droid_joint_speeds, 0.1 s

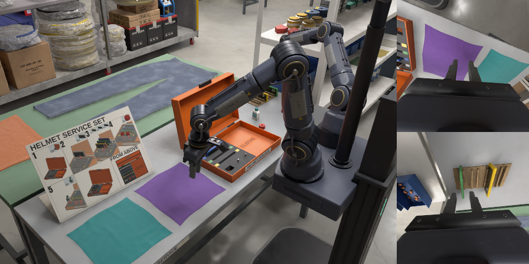R joints 29 44 -2 61 -11 53 -25, 583 -509 128, 25 -1 -97, 5 100 0, 31. L joints 12 4 -35 110 -11 47 -27, 300 482 182, 10 3 -99, -24 97 0, 25. Torso joints 550. Base. Camera -356 1205 976, 56 -63 -54, -75 -66 0

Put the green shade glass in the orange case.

[0.01, 0.04, 0.00, -0.06, 0.01, 0.03, -0.01, 0.72, 0.00, 0.00, 0.00, 0.00, 0.00, 0.00, 0.00, 0.77, 0.000, 0.000, 0.000, 0.00]
